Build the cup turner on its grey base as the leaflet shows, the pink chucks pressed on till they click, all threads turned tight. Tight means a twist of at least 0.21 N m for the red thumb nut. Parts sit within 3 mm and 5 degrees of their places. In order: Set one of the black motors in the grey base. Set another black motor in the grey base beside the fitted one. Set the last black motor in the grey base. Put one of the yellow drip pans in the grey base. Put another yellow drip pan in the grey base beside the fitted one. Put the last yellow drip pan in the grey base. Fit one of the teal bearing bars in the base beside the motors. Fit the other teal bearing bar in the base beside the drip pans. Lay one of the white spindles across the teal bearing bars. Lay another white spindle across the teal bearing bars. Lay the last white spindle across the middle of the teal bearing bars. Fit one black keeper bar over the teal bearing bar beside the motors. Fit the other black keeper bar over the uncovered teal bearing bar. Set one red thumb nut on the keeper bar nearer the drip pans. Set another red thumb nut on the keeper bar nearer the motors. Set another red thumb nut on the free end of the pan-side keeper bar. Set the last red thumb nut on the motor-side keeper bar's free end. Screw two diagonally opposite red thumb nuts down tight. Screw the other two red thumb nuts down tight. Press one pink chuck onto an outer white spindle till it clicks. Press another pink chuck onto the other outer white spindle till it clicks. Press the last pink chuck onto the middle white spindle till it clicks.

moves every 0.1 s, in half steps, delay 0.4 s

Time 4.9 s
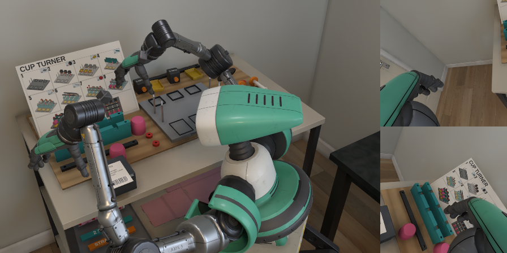C537 R457683539500600500408500539096t515488623i521606624m504606625r487607622l472604602e524684583 L425675441500600500592500461096t515512623i521394624m504394625r487393622l472396602e469696389

hold
Li501500500r500507501l500501500
Li502500500m501500500r500533498l502518507
Lm502500500r502561474l505549500
Li502500500r502553453l507562474
Lr504528453l505541454
Lr502506474l503514462
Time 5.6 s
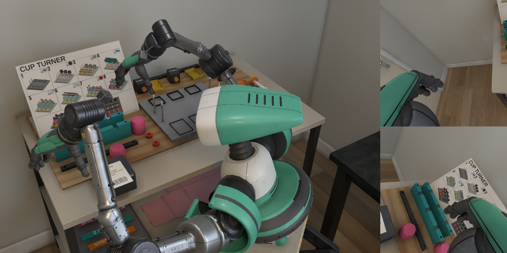C537 R457682539500600501408500539096t515488623i521606624m504606625r487607622l472604602e524684583 L425675441500600500592500461096t515512623i523395624m505394625r487418621l473408607e469696389

Lr500501492
Lr500500495l500499493
hold
Ri501500500r500494501l500499500 Lr500500498
Ri502500500m501500500r500467498l502482507 Lr500500499
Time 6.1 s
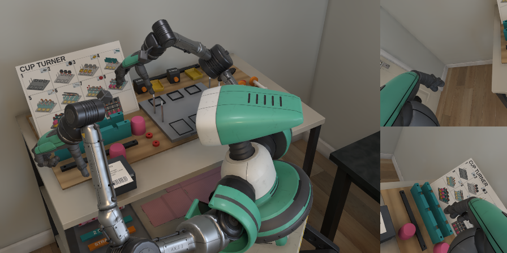C537 R457682539500600501408500539096t515488623i521606624m504606625r487607622l472604602e524684583 L425675441500600500592500461096t515512623i524395624m506394625r490460570l479462563e469696389

Rm502500500r502439474l505451500 Ll501500500
Ri502500500m502500500r502446453l507438474
Rr504472453l505458452
Rl503486463
Rr500499492l500502483
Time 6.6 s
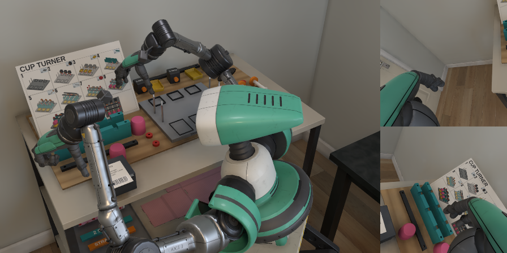C537 R457682539500600501408500539096t515488623i523605624m505606625r486567617l473580609e524684583 L425675441500600500592500461096t515512623i524395624m506394625r490460566l478461559e469696389

Rr500500498l500501496
R507504512500502500500t500505501i500492501m500495500r500501496l501500496
R521512534498508501500t500510501i500486501m500489500e540498527
R536522564497514502500t500511501i500487500m500488500e573498547
R552530590496520505500t500506500i500496500m500489500r500500499e586516562
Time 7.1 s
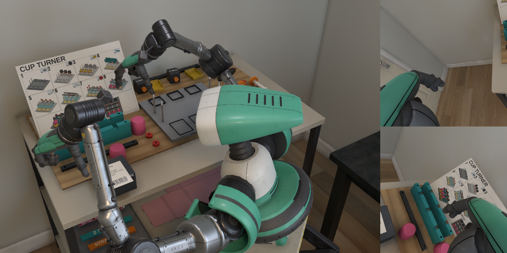C537 R457682539500600501408500539096t515488623i524605624m506606625r490540570l478539562e524684583 L425675441500600500592500461096t515512623i524395624m506394625r490460566l479461559e469696389

R561536606496522505500t500505500i500498500m500495500e584536566
R561540610497524502500t500505500i500497500m500499500
R560540611497524502500t500518500i499490500m500494499r500500498l500501499
R560538611497524502500t500502500i500501500m500499500r500500499l500500501
R561538610497524502500i500503500r500500501l500500501
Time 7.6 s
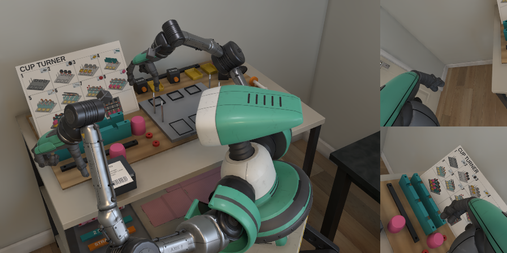C537 R466688556497600498413499550076t515500624i524591625m506591625r490540566l479539559e540687595 L425675441500600500592500460096t515512623i524395624m506394625r490460566l479461559e469696389

R561538610497524502500r500500501
R560538608497526502500
R560538608495526503500
R560538608495524503500
R561538610497524502500
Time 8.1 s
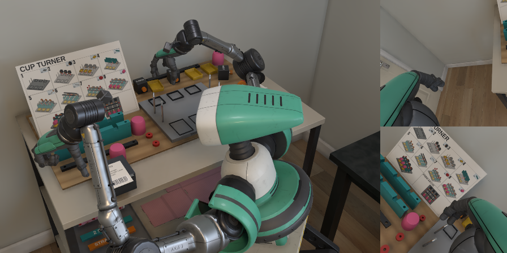C537 R481699583494600495426499567070t515505624i524590625m506590625r490540566l479539560e561702606 L425675441500600500592500461096t515512623i524395624m506394625r490460566l479461559e470696389

R563538609498524504500
R563538609498524504500
R560540608498524504500
R560538608500524504500
R560538608500524504500e549532485
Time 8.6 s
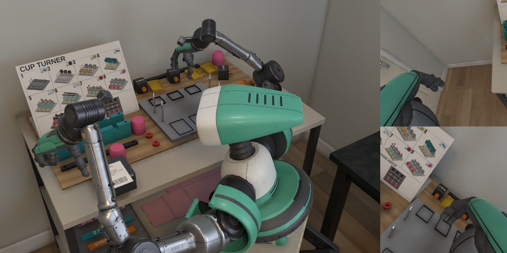C537 R498709614489599493443500582071t515504624i524590625m506590625r490540566l479539560e581715607 L425675441500600500592500461096t515512623i524395624m506394625r490460566l479461559e470696389

R562538607500524504500e542530484
R560540608499526505500e533526485
R561538610499526505500e530520487
R561540610499524505500
R560538608500524504500
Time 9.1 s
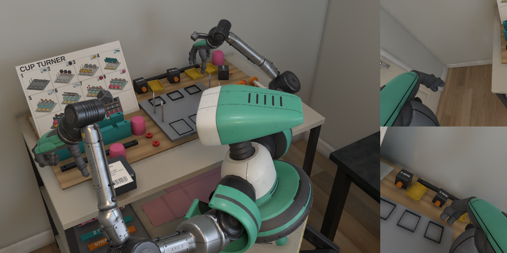C537 R513719641484599494462499592071t515504624i524590625m506590625r490540566l479539560e594724602 L425675441500600500592500461096t515512623i524395624m506394625r490460566l479461559e469696389

R560540608500524504500
R560538608500524504500
R560538608500526507500
R558538608500526507500e487498510
R548542592500522504500e485500509
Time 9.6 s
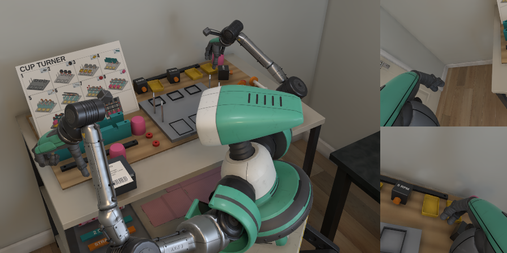C537 R527729666479598496480500598071t515504624i524590625m506590625r490540566l479539560e600727599 L425675441500600500592500461096t515512623i524395624m506394625r490460566l479461559e469696389

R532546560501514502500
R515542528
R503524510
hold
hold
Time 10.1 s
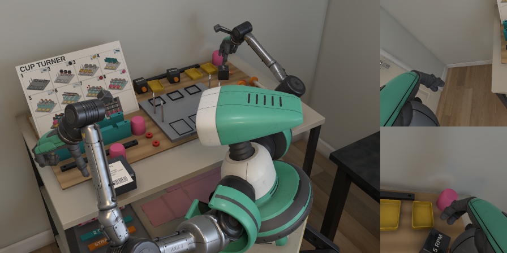C537 R541741691475597499499500600071t515504624i524590625m506590625r490540566l479539560e598726601 L425675441500600500592500461096t515512623i524395624m506394625r490460566l479461559e469696389

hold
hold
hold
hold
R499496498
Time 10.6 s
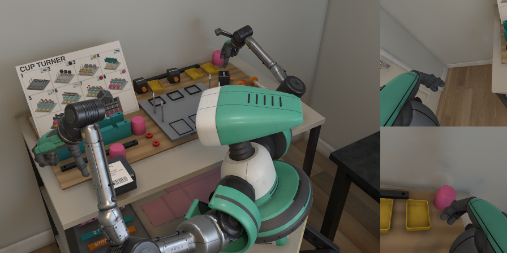C537 R541743691475597500499500600071t515504624i524590625m506590625r490540566l479539560e598727600 L425675441500600500592500461096t515512623i524395624m506394625r490460566l479461559e469696389

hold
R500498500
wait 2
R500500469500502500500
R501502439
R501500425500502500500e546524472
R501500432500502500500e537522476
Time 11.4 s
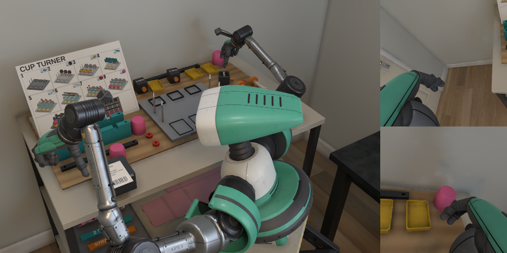C537 R541742691475597500499500600071t515504624i524590625m506590625r490540566l479539560e598727600 L425675441500600500592500461096t515512623i524395624m506394625r490460566l479461559e469696389

R500500458e522514482
R501502483e509504492
R501500497498500501500e502500499
R500500500e500500500
Re500500500
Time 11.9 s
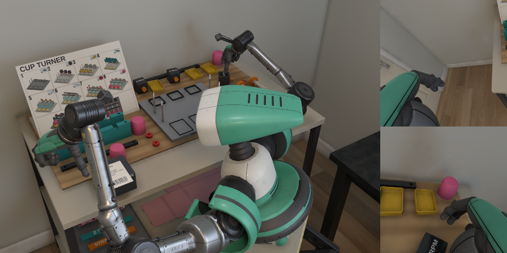C537 R541743677475597501501499600071t515504624i524590625m506590625r490540566l479539560e607731594 L425675440500600500592500461096t515512623i524395624m506394625r490460566l479461559e469696389

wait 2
R500516500t500506500i500495500m500495500
R500534500
R500546500t500506500i500495500m500495500
R500544500t500505500i500495500m500495500
R500536500t500504500i500495500m500495500e507508496
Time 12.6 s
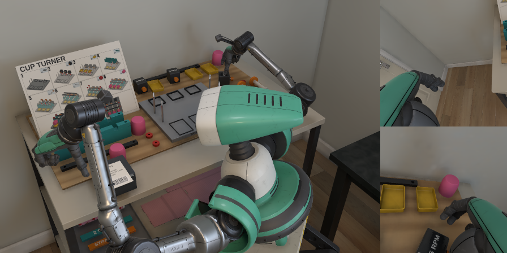C537 R541743676475597500501500600071t515504624i524590625m506590625r490540566l479539560e607731594 L425675441500600500592500461096t515512623i524395624m506394625r490460566l479461559e469696389

R500528500t500504500i500495500m500495500e503508498
R500514500500498500500t500504500i500495500m500495500e503506498
Rt500504500i500495500m500495500e502500499
Rt500504500i500495500m500495500
Rt500503500i500499500m500499500
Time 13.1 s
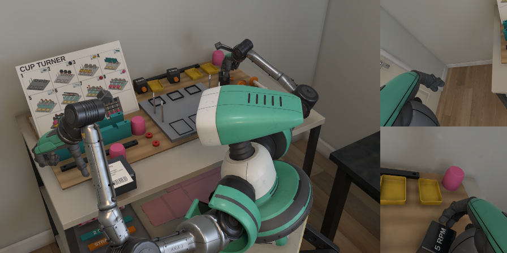C537 R541753677475597500501500600053t515513624i524581625m506581625r490540566l479539560e610733592 L425675441500600500592500461096t515512623i524395624m506394625r490460566l479461559e469697389

Rt500512498i499496499m500496498r500500498l500500498
Rt501520497i499492499m500492498r500500497l501500497
Rt501522496i499490498m500490497r500500497
Rt502522496i499488498m500488497r500500497l501501497
Ri499487498r500500497
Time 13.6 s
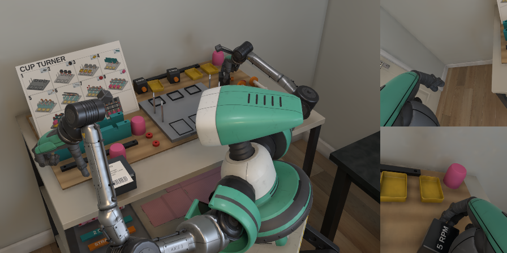C537 R541754677475597500500500600046t515515624i524577625m506577625r490540566l479539559e610733592 L425675441500600500592500461096t515512623i524395624m506394625r490460566l479461559e469696389

R499482498i499488498r500500497l500500498
R499454498r500500497l500500498
R485430490500506500500
R460424475499516498500r500501497l500501498e465482531
R430440458496528498500e453480535
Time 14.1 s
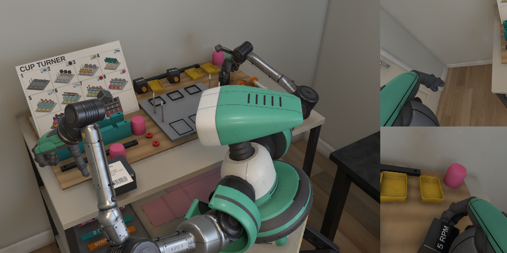C537 R541754677475597500500500600044t515516624i523576625m506576625r490540561l479540555e610733592 L425675441500600500592500461096t515512623i524395624m506394625r490460566l479461559e469696389

R407468446496536498500
R393490438496542498500r500501499l500501498
R388500434496544498500
R388498434495544499500
R389498436495544499500r499501499
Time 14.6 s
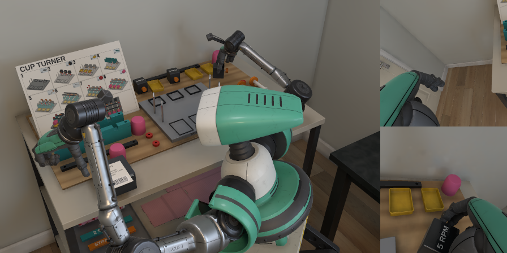C537 R529739669476597502517502599044t515516624i523576625m506576625r490541557l478541552e601728599 L425675441500600500592500461096t515512623i524395624m506394625r490460566l479461559e469696389

R389498436495544499500e380464530
R388500434495542499500e376460518
R388500434493542500500e375444502 Le498500501
R391500435493542500500e377428485 Le497502502
R395496437496542500500e378424471
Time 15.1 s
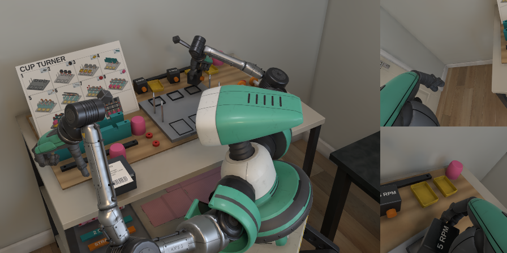C537 R501740653480598508553504585044t515516624i523576625m506576625r490542556l478542551e576719608 L425675441500600500592500461096t515512623i524395624m506394625r490460566l479461559e469696389

R398496440496540500500e377432457
R413506448496534500500e391452454
R442524465497522502500e427474467
R471534483498512501500e465496484
R491520496e490498495
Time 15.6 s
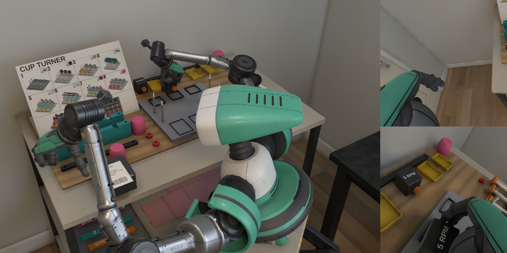C537 R474740638484598510580507560044t515516624i523576625m506576625r490542556l478542551e545703604 L425675441500600500592500461096t515512623i524395624m506394625r490460566l479461559e469697389

hold
hold
hold
R501500497500498500500
R502504496498496501500
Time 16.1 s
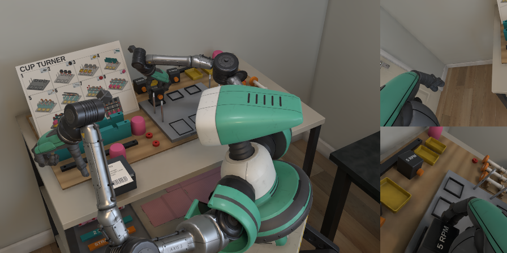C537 R466745633484598511586508550044t515516624i523576625m506576625r490542556l478542551e535700599 L425675441500600500592500460096t515512623i524395624m506394625r490460566l479461559e469697389

R503508498
R503508501
R502506508
R503502510502500499500
R502502503511500498500
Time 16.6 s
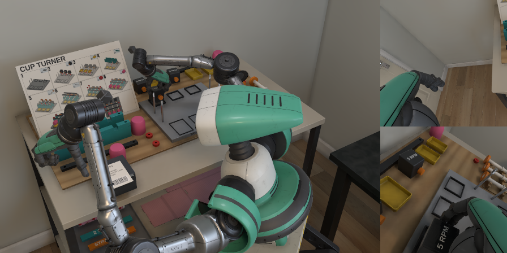C537 R466746633484598510585509552044t515516624i523576625m506576625r490542556l478542551e536700600 L425675441500600500592500461096t515512623i524395624m506394625r490460566l479461559e469697389

R499506494519500496500
R498510489519500496500
R498512489512502497500
R500506493506502499500
hold
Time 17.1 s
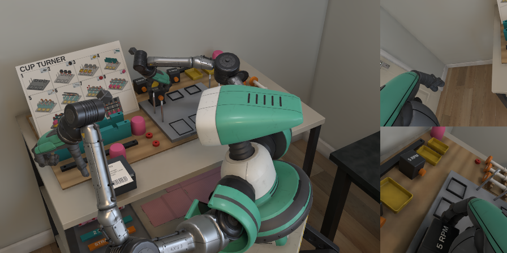C537 R466748633485597518585503552044t516516624i523576625m506576625r490542556l478542551e535701600 L425675441500600500592500461096t515512623i524395624m506394625r490460566l479461559e469697389

hold
R500498500
hold
R500500500t501512498i500494499m500495499
Rt500501500i500499500m500499500
Rt500499500i500501500m500501500
Rt500499500i500502500m500502500
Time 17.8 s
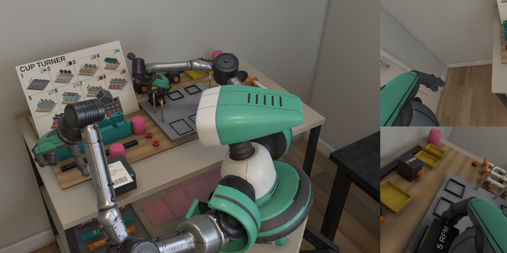C537 R466749633486597522586500552045t516516624i524576625m506576625r490542556l478542551e535701599 L425675441500600500592500461096t515512623i524395624m506394625r490460566l479461559e469697389

Rt500499500i500503500m500502500
Rt500498500i500503500m500503500
Rt500493500i500508500m500508500r500500503l500499503
Rt500490500i500511500m500511500r500499504
Rm500509500r501497504l501498506
Rr500499505l501499503
Rr500500504
Rr500501503l500500502
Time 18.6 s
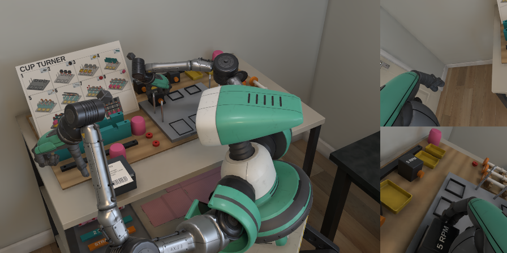C537 R466749633486597522585500552059t516509625i524584625m506583625r490542558l478541552e535701599 L425675441500600500592500461096t515512623i524395624m506394625r490460566l479461559e469697389

R500498500r500500502
Rr500500502
R500484500l500500502
R500460500r500500501
R497438507505494509500l501500501
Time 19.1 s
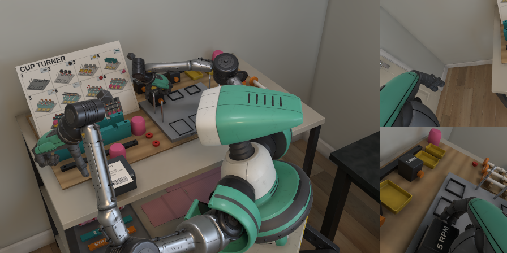C537 R466749633486597522586500552072t516503625i524590625m506590625r490541564l478539558e535701599 L425675441500600500592500461096t515512623i524395624m506394625r490460566l479461559e469697389

R491432520511488522500
R480448540520482537500
R467478562530478550500
R455502573537482546500t499501500
R444512582538498528500
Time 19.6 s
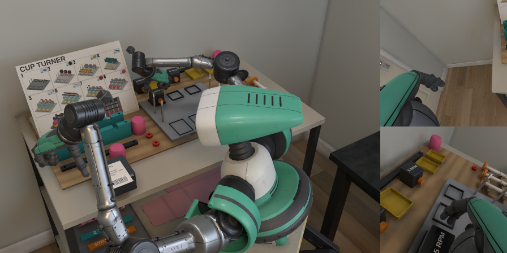C537 R465739634480595524583504555072t516503625i524590625m506590625r490540566l479539559e537698599 L425675441500600500592500461096t515512623i524395624m506394625r490460566l479461559e469697389

R437512582534516510500
R439512576531528498500
R452518559524530493500
R471532534515520493500
R488536514508510498500
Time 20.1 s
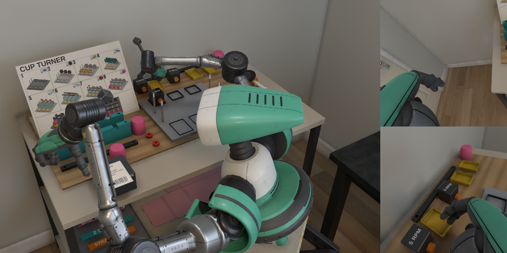C537 R452737653453576546577509563071t515503624i524590625m506590625r490540566l479539559e538701601 L425675441500600500592500461096t515512623i524395624m506394625r490460566l479461559e469697389

R499522505
hold
hold
hold
R500518500t500502500i500498500m500498500
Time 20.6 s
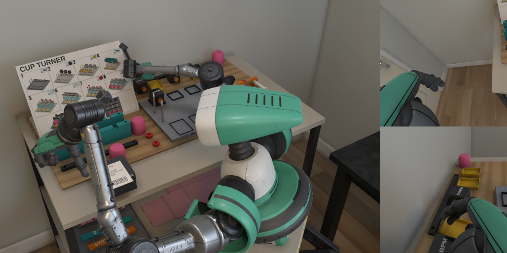C537 R446743662464571561586499552071t515504624i524590625m506590625r490540566l479539559e521707594 L425675441500600500592500461096t515512623i524395624m506394625r490460566l479461559e469697389

R501536502499502498500t500504500i500495500m500495500
R501546502t500504500i500495500m500495500
R500542500t500504500i500495500m500495500
R500536500t500504500i500495500m500495500
R502526499t500504500i500495500m500495500
R500514500t500504500i500495500m500495500
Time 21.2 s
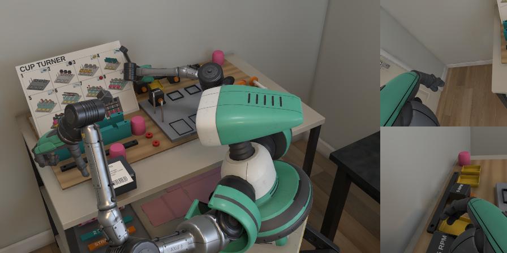C537 R446747663465571561586499551065t515506624i524587625m506587625r490540566l479539559e521709594 L425675441500600500592500461096t515512623i524395624m506394625r490460566l479461559e469697389

Rt500504500i500495500m500495500
R500498500t500504500i500495500m500495500
Rt500504500i500495500m500495500
Rt500499500i500498500m500499500
Rt501508499i500497499m500497499r500500499
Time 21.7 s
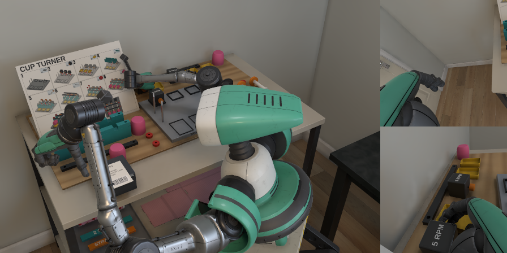C537 R446754663465571561586499551052t515512624i524579625m506579625r490540566l479539559e520712594 L425675441500600500592500461096t515512623i524395624m506394625r490460566l479461559e469697389

Rt501517498i499494499m500494498r500500497l500500497
Rt502523496i499491498m500490497
Ri499490498r500500497
R502482499t502522496i499488498m499488497r500500497l501501498
R502456499l501501498
R513428495498500501500r500500497l501501498e520460502
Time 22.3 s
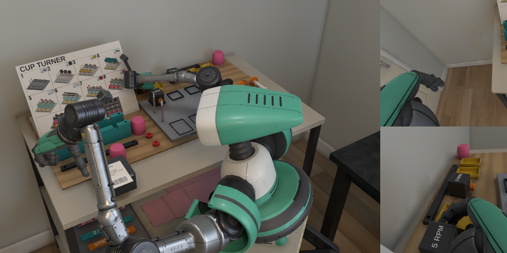C537 R446754663465571561586499551045t515515624i524575625m506576625r490540564l479539558e520712594 L425675441500600500592500461096t515512623i524395624m506394625r490460566l479461559e469697389

R533414485497500502500m500489497l500500498
R561420473495500503500t502523495r500501497l500500498
R584440461494500501500
R602458455491500501500r500501498l500501498
R608464451489500502500
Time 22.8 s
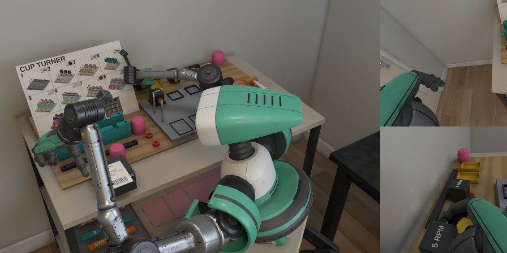C537 R447745662465571560586499551044t515515624i524575625m506575625r490540560l479541554e524705595 L425675441500600500592500461096t515512623i524395624m506394625r490460566l479461559e469697389

R608470451490500503500
R608474451492500502500r499501499
R592502459491500501500
R562544472e560528511
R531572486
